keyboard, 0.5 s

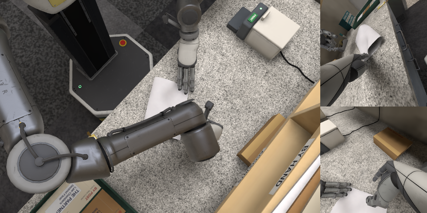R 114 834 158, -36 76 53, 82 53 -20, 31, tips 13 18 134, 17 83 136, 7 47 80, -11 44 71. L 104 950 392, 26 96 9, 17 -14 98, 40, tips 30 -105 101, 29 -155 105, 5 -166 109, -19 -156 106. Camera 953, -1 97 23, 100 1 0

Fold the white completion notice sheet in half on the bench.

R> a7 r1 s13 k1 q6 l3 z9 thumb -1 -6 0 index -1 7 0 L> r5 x1 middle -1 1 1
